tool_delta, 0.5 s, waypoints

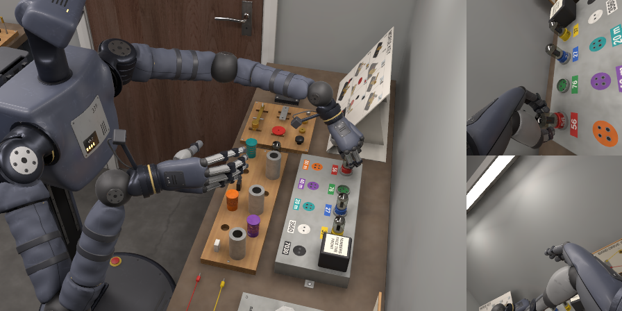R -30 686 781, 62 14 77, 77 -29 -57, 96, tips 15 -12 123, 21 106 124, 4 106 125, -13 107 122, -28 104 102. L 340 1022 1115, 32 94 15, -44 1 90, 27, tips 15 -26 125, 22 -68 126, 5 -67 126, -10 -43 56, -22 -42 51. Base. Camera 1072, 0 67 74, 100 0 0

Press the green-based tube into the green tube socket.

R501501499 L500522436500500500523t500512500i502490500m501488500r500503506l501503507 B500500500
